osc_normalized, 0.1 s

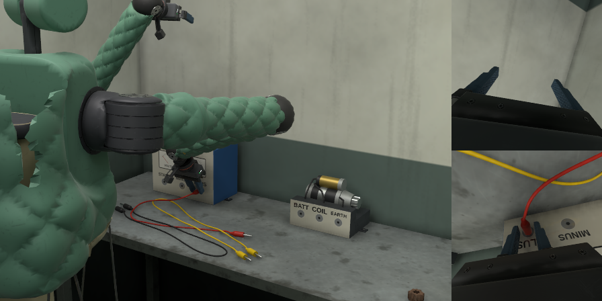R 917 -65 58, 49 -13 -86, 26 96 0, 30. L 847 -18 674, 95 -2 -32, 2 100 0, 110. Base. Camera -1237 -912 867, 91 31 -28, 32 -95 0

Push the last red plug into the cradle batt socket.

[-0.013, 0.001, 0.025, 0.000, 0.000, 0.000, 0.45, 0.002, 0.000, -0.001, 0.000, 0.000, 0.000, -1.00, 0.000, 0.000, 0.000]
